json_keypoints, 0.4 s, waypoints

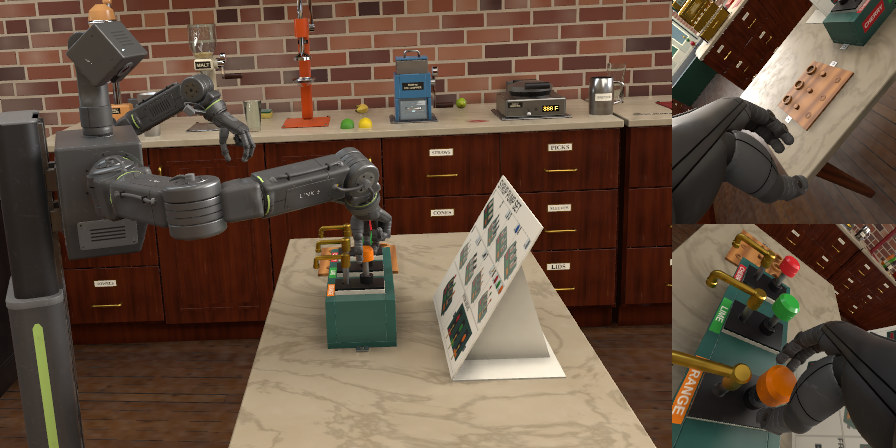R 509 -355 965, -4 1 -100, 60 80 -1, 47, tips 12 9 104, 20 69 105, 5 69 105, -8 34 55, -18 33 50. L 391 332 1052, 1 0 -100, -85 52 0, 33, tips 12 -17 105, 20 -62 105, 5 -62 105, -8 -34 55, -18 -33 50. Base. Camera 19 -1919 1448, 26 93 -25, 96 -28 -5
{"right": {"points": [513.7, -356.8, 1085.3, 488.8, -382.0, 965.8, 529.5, -328.3, 965.0], "thumb": [12.1, 9.0, 104.0], "index": [20.1, 69.1, 105.4], "middle": [4.9, 69.0, 104.7], "ring": [-8.1, 33.8, 55.0], "little": [-17.9, 32.9, 49.7]}, "left": {"points": [390.8, 332.1, 1171.7, 369.0, 345.8, 1051.6, 413.8, 318.3, 1051.9], "thumb": [12.4, -17.0, 104.6], "index": [19.8, -62.2, 105.0], "middle": [5.4, -62.1, 105.2], "ring": [-8.4, -33.9, 55.5], "little": [-18.0, -33.1, 50.0]}, "base": [0.0, 0.0, 0.000]}

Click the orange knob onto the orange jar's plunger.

{"right": {"points": [518.3, -343.3, 1117.7, 493.3, -368.7, 998.2, 534.1, -314.8, 997.4], "thumb": [12.2, 9.1, 104.1], "middle": [4.3, 68.6, 104.7], "ring": [-8.1, 33.6, 55.3], "little": [-17.5, 32.8, 50.1]}, "left": {"points": [390.8, 332.1, 1171.6, 369.2, 345.8, 1051.5, 413.8, 318.4, 1051.8], "thumb": [12.5, -16.8, 104.6], "ring": [-8.5, -33.9, 54.8], "little": [-17.4, -33.2, 49.3]}, "base": [-0.1, 0.1, 0.000]}
